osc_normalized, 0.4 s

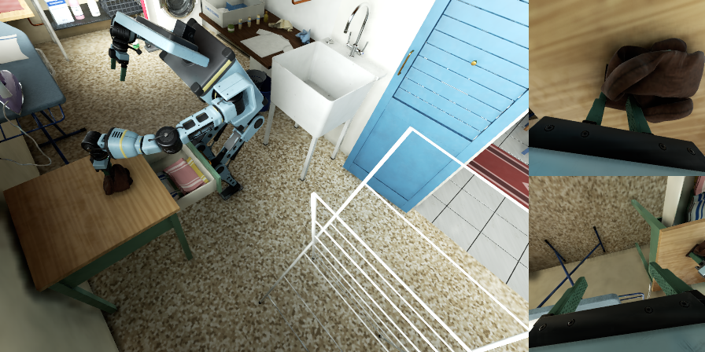R 406 -316 962, 41 0 -91, 0 100 0, 110. L 674 68 735, 4 -3 -100, 48 88 0, 34. Base. Camera 645 1052 1806, -43 -40 -81, -77 62 10

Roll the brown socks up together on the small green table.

[0.000, 0.000, 0.000, 0.000, 0.000, 0.000, -1.00, 0.002, 0.005, -0.049, 0.000, 0.000, 0.000, 0.38, 0.000, 0.000, 0.000]
